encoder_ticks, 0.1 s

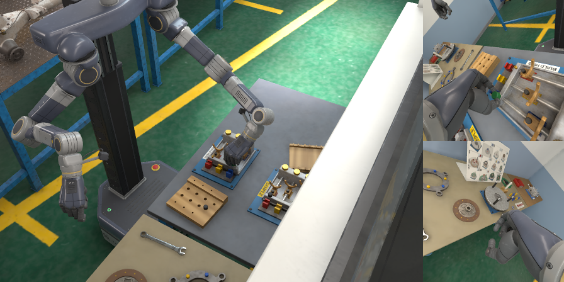R joints 107 53 -78 111 34 -83 39, 356 -521 221, 0 0 -100, 67 -75 0, 10, tips 18 29 106, 18 65 108, 6 43 74, -10 40 66, -21 39 59. L joints 7 57 -49 32 77 -86 -101, 542 53 69, -1 0 -100, 41 91 0, 7, tips 15 -32 124, 16 -63 124, 6 -45 63, -10 -43 56, -22 -42 51. Torso joints 620. Base. Camera 1178 -913 1358, -43 56 -71, 80 60 -2
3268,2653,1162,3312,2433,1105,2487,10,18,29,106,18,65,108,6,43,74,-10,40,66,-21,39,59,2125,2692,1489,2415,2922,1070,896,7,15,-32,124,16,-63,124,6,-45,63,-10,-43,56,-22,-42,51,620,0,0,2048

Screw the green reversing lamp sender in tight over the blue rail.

3268,2653,1162,3312,2433,1105,2487,10,18,29,106,18,65,108,6,43,73,-10,40,66,-21,39,59,2132,2687,1487,2433,2918,1072,909,10,16,-30,124,17,-66,124,6,-45,63,-10,-41,56,-22,-42,51,621,0,0,2048
